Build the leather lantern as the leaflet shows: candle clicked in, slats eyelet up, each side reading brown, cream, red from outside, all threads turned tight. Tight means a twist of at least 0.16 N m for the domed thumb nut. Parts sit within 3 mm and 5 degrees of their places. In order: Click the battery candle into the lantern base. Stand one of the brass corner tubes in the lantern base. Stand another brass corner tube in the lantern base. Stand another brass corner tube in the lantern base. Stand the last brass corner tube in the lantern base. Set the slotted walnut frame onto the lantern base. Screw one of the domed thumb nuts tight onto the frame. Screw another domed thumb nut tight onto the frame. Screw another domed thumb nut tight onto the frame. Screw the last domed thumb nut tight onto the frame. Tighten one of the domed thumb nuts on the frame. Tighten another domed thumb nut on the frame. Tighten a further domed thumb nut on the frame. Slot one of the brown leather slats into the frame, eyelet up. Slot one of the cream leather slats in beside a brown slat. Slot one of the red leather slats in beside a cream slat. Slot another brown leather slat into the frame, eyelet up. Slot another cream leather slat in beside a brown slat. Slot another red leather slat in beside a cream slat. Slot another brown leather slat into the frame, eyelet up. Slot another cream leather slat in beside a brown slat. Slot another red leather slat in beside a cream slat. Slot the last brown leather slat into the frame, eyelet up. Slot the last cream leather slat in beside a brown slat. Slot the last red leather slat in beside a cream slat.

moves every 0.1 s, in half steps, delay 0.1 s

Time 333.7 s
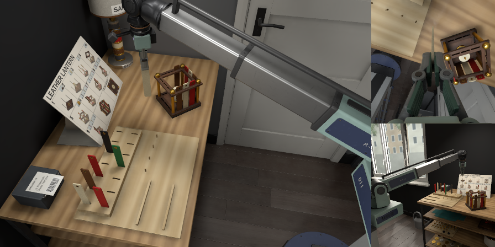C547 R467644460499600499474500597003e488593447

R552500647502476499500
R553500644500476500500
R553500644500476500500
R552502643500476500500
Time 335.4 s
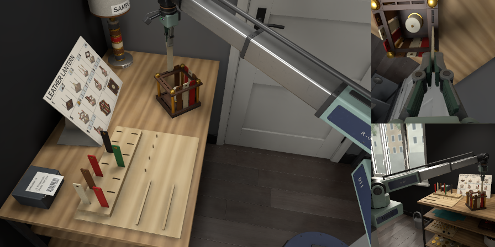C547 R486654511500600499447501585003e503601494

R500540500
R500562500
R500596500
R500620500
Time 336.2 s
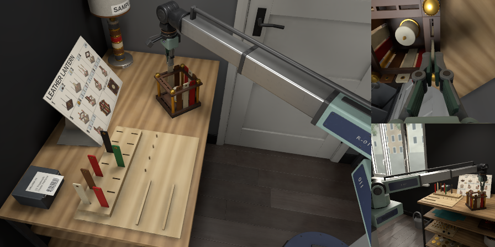C547 R486681511500600499447501585003e504623494

R500542500
hold
hold
hold
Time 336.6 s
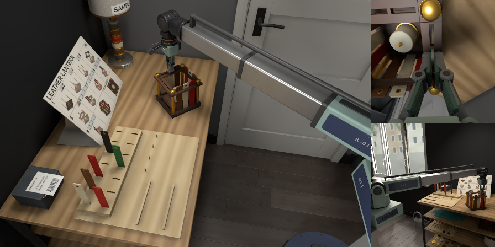C547 R486687511500600499447501585003e504631494

R500506500500500500516
hold
hold
hold
R500498500
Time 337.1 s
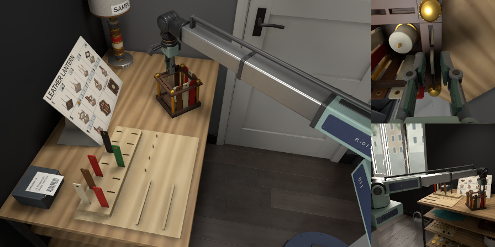C547 R486688511500600499447501585022e504632494

hold
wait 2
R500474500
R497450495
R484432468500506500500
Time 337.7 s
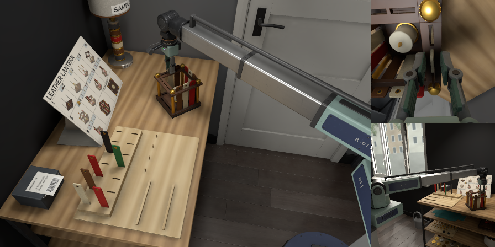C547 R486686511500600499447501585022e504631494

R469430434500510500500
R452448400502516499500
R442470380502520499500
R435486370500522500500
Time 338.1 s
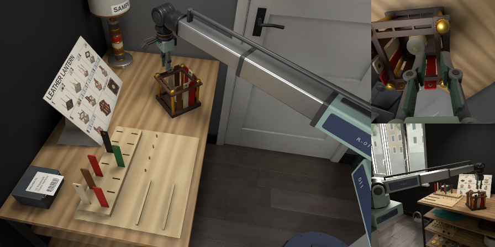C547 R481676501500600500452500588022e500622486

R433494367500524500500
R435498366500524500500
R434500364500524500500
R434500364500524500500
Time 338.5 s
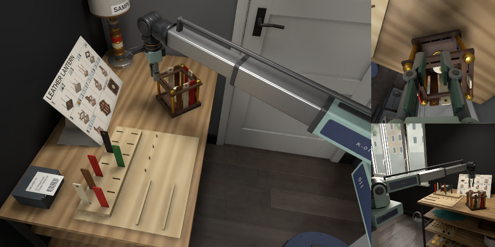C547 R470675479500600500464500593022e491620467

R434500364498524501500
R434500364498522501500
R434500364498522501500
R434500364500522500500
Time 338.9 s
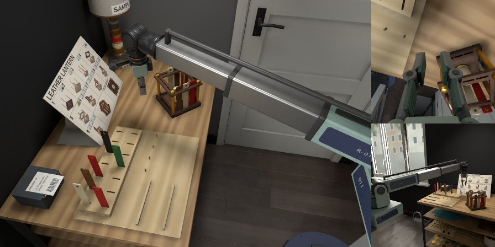C547 R459675458500600500476500597022e482621447

R435500366500524500500
R435500366500524500500
R435500366500524500500
R432498365500522500500
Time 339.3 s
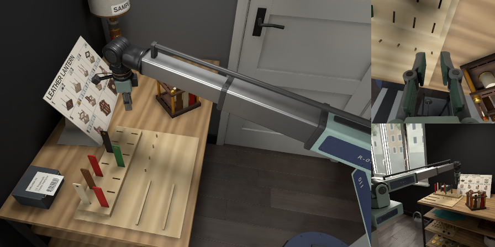C547 R448675436500600500489500599022e472621428

R432498365500522500500
R432500365498522501500
R434500364498524501500
R435504366498524501500
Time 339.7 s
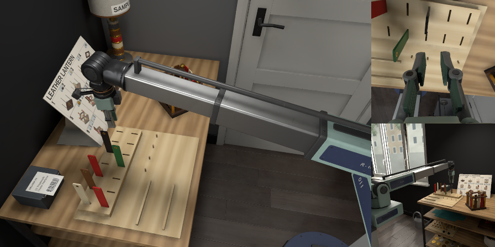C547 R437675415500600500502500600022e462620409

R436508368500524500500
R443532382500520500500
R452554400500516500500
R468570435
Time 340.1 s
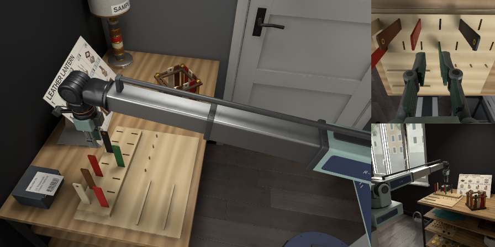C547 R427677394500600501515499599022e452622390

R483568466500506500500
R495548489
R499524498
hold
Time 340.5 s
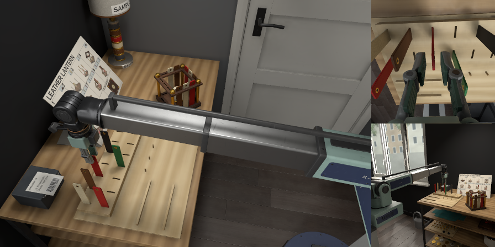C547 R424687388500600501518499598022e448631383

hold
hold
hold
R500500500498500501478
hold
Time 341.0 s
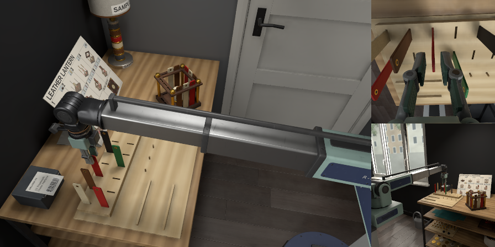C547 R424688388500600500518500598021e448632383

hold
hold
hold
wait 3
R500476500
